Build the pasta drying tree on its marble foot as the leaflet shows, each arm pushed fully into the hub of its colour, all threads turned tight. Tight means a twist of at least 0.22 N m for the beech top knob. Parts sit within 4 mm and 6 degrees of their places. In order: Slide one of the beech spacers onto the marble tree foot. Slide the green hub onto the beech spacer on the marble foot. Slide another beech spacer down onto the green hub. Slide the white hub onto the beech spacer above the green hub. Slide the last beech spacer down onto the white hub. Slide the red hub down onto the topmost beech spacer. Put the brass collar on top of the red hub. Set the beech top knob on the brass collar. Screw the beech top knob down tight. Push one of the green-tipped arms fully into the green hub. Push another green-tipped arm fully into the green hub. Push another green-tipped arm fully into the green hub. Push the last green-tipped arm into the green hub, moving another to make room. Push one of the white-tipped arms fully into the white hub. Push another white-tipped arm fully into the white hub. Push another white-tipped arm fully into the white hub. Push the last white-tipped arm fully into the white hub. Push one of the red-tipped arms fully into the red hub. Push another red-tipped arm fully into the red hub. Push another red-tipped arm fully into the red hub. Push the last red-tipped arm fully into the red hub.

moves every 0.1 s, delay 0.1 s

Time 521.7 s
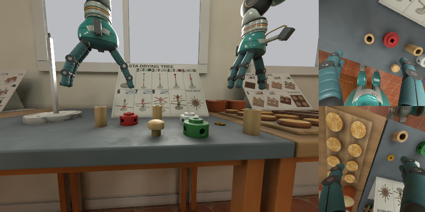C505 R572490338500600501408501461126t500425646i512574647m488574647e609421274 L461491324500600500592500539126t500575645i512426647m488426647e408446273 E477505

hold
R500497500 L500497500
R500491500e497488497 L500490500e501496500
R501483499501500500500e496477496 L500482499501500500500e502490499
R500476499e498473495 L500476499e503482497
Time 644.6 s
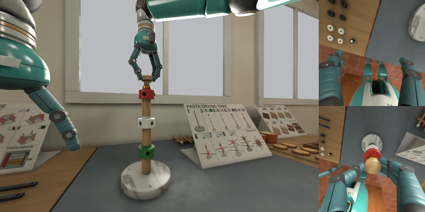C500 R488474345499600500586500552029t500477645i512523646m488524646e551435309 L446516288501600500586500551126t500575645i512426647m488426647e397463232 E469500

R503500497500557499500
R503500497500556499500
R503500496500556500500i500483494m500480493e501491495
R502500496500557500500e500490494
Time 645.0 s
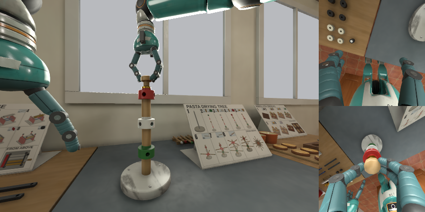C500 R489475346500600501595500469029t500476645i512522646m488523646e551433308 L446516288501600500586500551126t500575645i512426647m488426647e397463232 E469500

R501500496499557499500e498493494
R501500496499556499500e497493494
R501500497500556499500e498493494
R501500497500557499500
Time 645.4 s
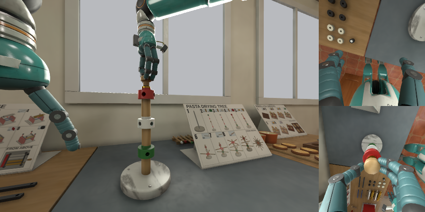C500 R489474346500600500539500408029t500476645i512521646m488523646e550429305 L446515288500600500586500551126t500575645i512426647m488426647e397463232 E469500

R500500497500557500500
R500500497500557500500
R500500497500556500500e497491492
R500500498500556500500
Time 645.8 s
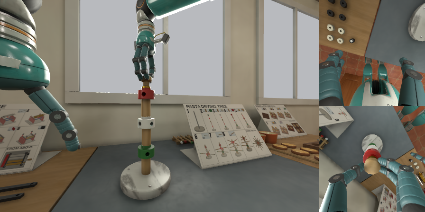C500 R489474345500600501455500411029t500476645i512521646m488523646e550427303 L446515288500600500586500551126t500575645i512426647m488426647e397463232 E469500

R500500498500556500500
R500500499500557500500
R500500499500557500500
R501500499500556500500e494491491
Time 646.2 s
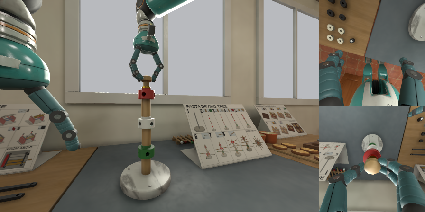C500 R489474345500600500403500475029t500476645i512522646m488523646e548423300 L446515288500600500586500551126t500575645i512426647m488426647e397463232 E469500

R501500500500543500500
R501500500500521500500
hold
Rt500518493i500488496m500484495
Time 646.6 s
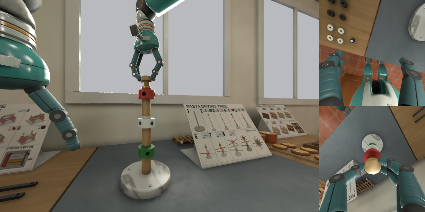C500 R489474345500600500406500535029t500477645i512522646m488524646e546420298 L446515288501600500586500551126t500575645i512426647m488426647e397463232 E469500

Rt500519493m500483495
Rt500510497i500493498m500491498
Rt500501500i500499500m500499500
Rt500499500i500501500m500501500
Rt500497500i500502500m500502500
Rt500496500i500503500m500503500
Rt500494500i500505500m500504500
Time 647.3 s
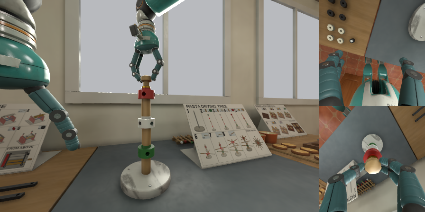C500 R489474345500600500406500535035t500474645i512525647m488527647e546420297 L446515288501600500586500551126t500575645i512426647m488426647e397463232 E469500

Ri500505500m500504500
Rm500502500
Ri500501500
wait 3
R500500500500487500500
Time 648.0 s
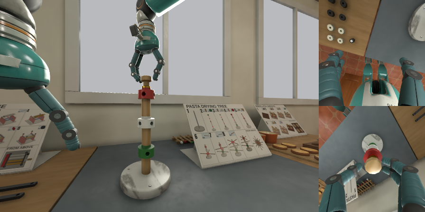C500 R489474345500600500406500535044t500469645i512530647m488530647e546420297 L446515288500600500586500551126t500575645i512426647m488426647e397463232 E469500

R500500500500464500500
R500500500499449500500
R500500500499445500500
R500500500500444500500
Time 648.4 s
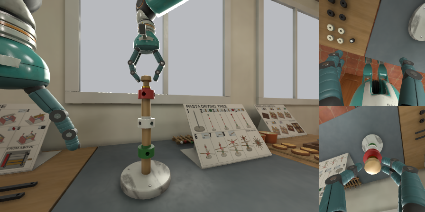C500 R489474345500600500401500489044t500469645i512530647m488530647e547423300 L446515288500600500586500551126t500575645i512426647m488426647e397463232 E469500

R500500499500444500500
R499500499500444500500e502505505
R500501500500444500500
R500500500499444500500
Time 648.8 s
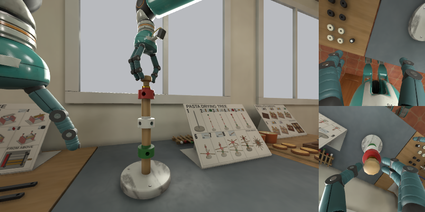C500 R489474345500600500442500418044t500469645i512530647m488530647e549426303 L446515288500600500586500551126t500575645i512426647m488426647e397463232 E469500

R500500500499444500500
R500500500500444500500
R500500500500443500500e501504503
R500500500500443500500
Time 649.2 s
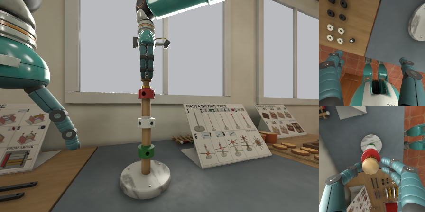C500 R489474345500600500524500403044t500469645i512530647m488530647e551429306 L446515288500600500586500551126t500575645i512426647m488426647e397463232 E469500

R499500500500443500500
R500501500499444500500
R500500500499445500500
R500500500500445500500
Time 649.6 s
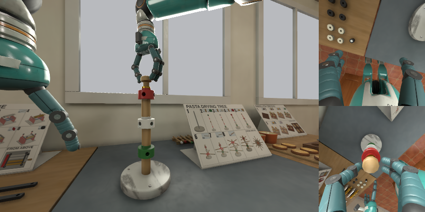C500 R489474345500600500590500455044t500469645i512530647m488530647e551432308 L446516288501600500586500551126t500575645i512426647m488426647e397463232 E469500

R500500500500444500500e501504503
R500500500500444500500
R500500500499443500500
R500500500499443500500
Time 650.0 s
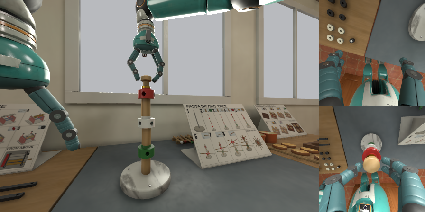C500 R489474345500600501593500538044t500469645i512530647m488530647e551434309 L446515288501600500586500551126t500575645i512426647m488426647e397463232 E469500

R500500500500444500500
R500500500500444500500e500504502
R500500500499444500500
R500500500499444500500
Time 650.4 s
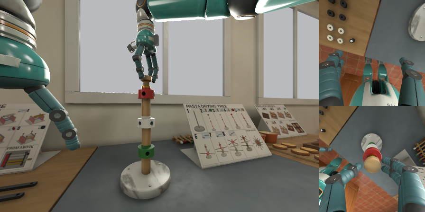C500 R489474345500600500532500595044t500469645i512530647m488530647e552437311 L446515288500600500586500551126t500575645i512426647m488426647e397463232 E469500

R500501500499444500500
R500500500500443500500e500503502
R500500500500444500500
R500499500500457500500
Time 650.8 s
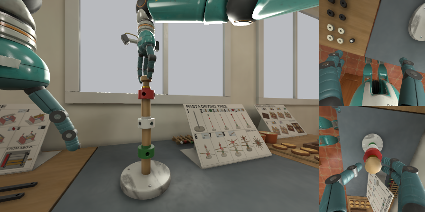C500 R489474345500600500449500586044t500469645i512530647m488530647e551440312 L446515288501600500586500551126t500575645i512426647m488426647e397463232 E469500

R500500500500479500500
hold
hold
hold
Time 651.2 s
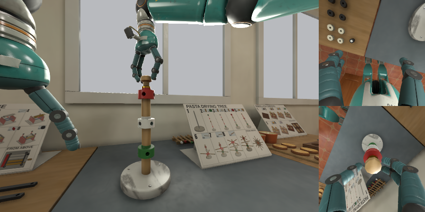C500 R489474345500600500420500560044t500469645i512530647m488530647e551441313 L446515288500600500586500551126t500575645i512426647m488426647e397463232 E469500

Rt500505500i500495500m500494500
hold
Rt500505500i500495500m500494500
Rt500505500i500495500m500499500
Rt500505500i500495500
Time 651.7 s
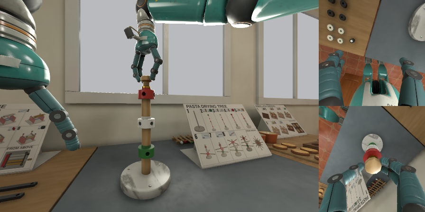C500 R489474345500600500420500560035t500474645i512526647m488526647e551441313 L446515288500600500586500551126t500575645i512426647m488426647e397463232 E469500

Rt500505498i500495498m500494498
Rt500517493i500486495m500483495
Rt500528487i500477491m500475491
Rt500528487i500477492m500475491
Rt500528487i500477492m500475491
R500500500500513500500
R500500500500535500500i500478492m500476491
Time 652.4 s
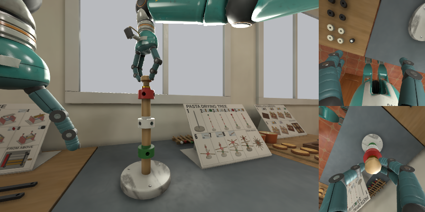C500 R489474345500600500420500560029t500478645i512523646m488524646e551441313 L446515288500600500586500551126t500575645i512426647m488426647e397463232 E469500

R500500500500551500500t500527488
R501500500500556500500e501493496
R501500500500556500500
R501500500500556500500
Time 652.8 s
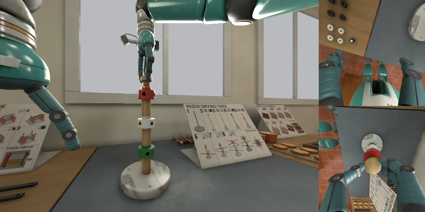C500 R489475345500600500475500597029t500478645i512523646m488524646e551439312 L446515288501600500586500551126t500575645i512426647m488426647e397463232 E469500

R502500500500556500500
R502500499500557500500
R503500499500557500500e501492497
R503500499500557499500
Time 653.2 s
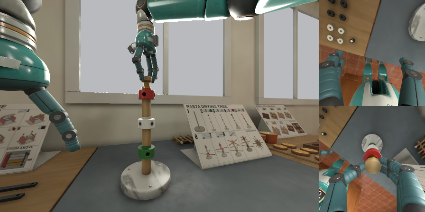C500 R488475345499600500556500583029t500478645i512523646m488524646e552437311 L446516288501600500586500551126t500575645i512426647m488426647e397463232 E469500

R503500498500556499500t500526489i500479493m500477492
R503500498500556500500
R503500497500556500500e501491495
R503500497500557499500t500526488m500478492
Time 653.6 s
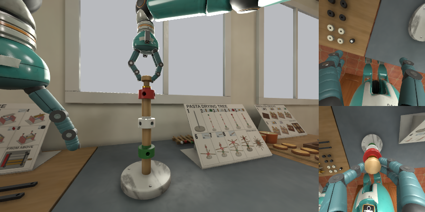C500 R488475345499600500599501511029t500477645i512522646m488524646e552434309 L446515288501600500586500551126t500575645i512426647m488426647e397463232 E469500

R502500497500557499500i500481493m500479493
R502500497500556499500t500526489m500480493
R502500496500556499500i500482494
R501500497500556500500e498492494
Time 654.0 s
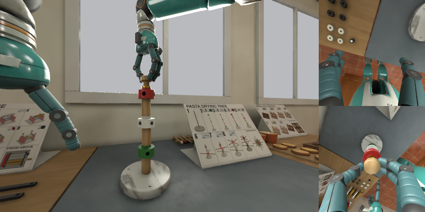C500 R489474346500600501573501432029t500476645i512521646m488523646e551431307 L446515288501600500586500551126t500575645i512426647m488426647e397463232 E469500

R501500497500556500500
R501500497500555500500
R501500497499555500500
R501500497499556500500t500525490i500483494m500481494e496491493
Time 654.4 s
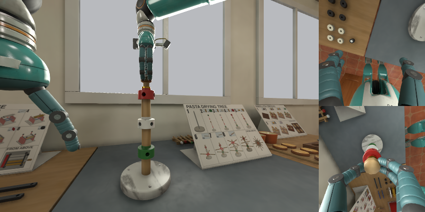C500 R489475346500600501497501400029t500476645i512521646m488523646e550428305 L446516288501600500586500551126t500575645i512426647m488426647e397463232 E469500

R500500497500556499500
R500500498500557499500
R500500498500557500500i500484494
R501500498500556500500m500481494
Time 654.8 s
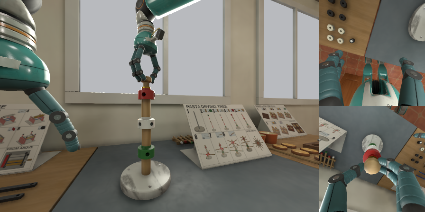C500 R489475345500600500422500438029t500476645i512522646m488523647e548425302 L446516288500600500586500551126t500575645i512426647m488426647e397463232 E469500

R501500499500556500500
R500500499500556500500t500524490m500481493
R500500499500543500500e495492491
R501500499500521500500
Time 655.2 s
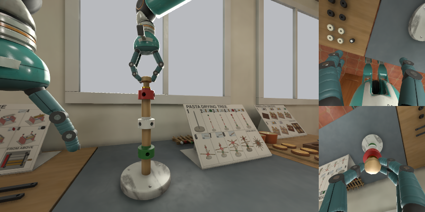C500 R489475345500600500402500517029t500477645i512522646m488524647e547423299 L446516288501600500586500551126t500575645i512426647m488426647e397464232 E469500

hold
hold
Rt500524490i500482494m500479493
Rt500512496i500490497m500489497
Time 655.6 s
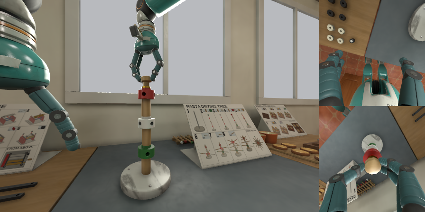C500 R489475345499600500406499535031t500476645i512524647m488525647e546421297 L446515288501600500586500551126t500575645i512426647m488426647e397463232 E469500

Rt500499500i500499500m500499500
Rt500498500i500501500m500501500
Rt500497500i500502500m500502500
Rt500497500i500503500m500503500
Rt500496500i500505500m500504500
Rt500496500i500505499m500504499
Ri500503500m500502500
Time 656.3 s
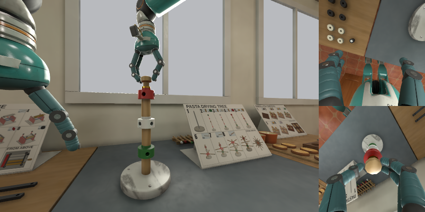C500 R489475345500600500406500535040t500472645i512528647m488529647e546421297 L446515288500600500586500551126t500575645i512426647m488426647e397463232 E469500

hold
Rt500499500
Rm500499500
hold
R500500500500487500500
R500500500500465500500
R500500500500449500500
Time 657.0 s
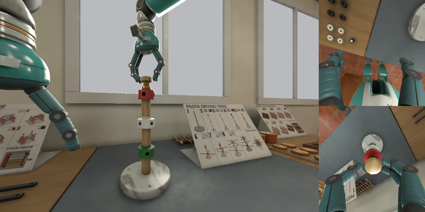C500 R489475345500600500404500528044t500469645i512530647m488530647e546421298 L446515288500600500586500551126t500575645i512426647m488426647e397463232 E469500

R500500500500445500500
R500500500499444500500
R499501500499444500500
R499500500500444500500
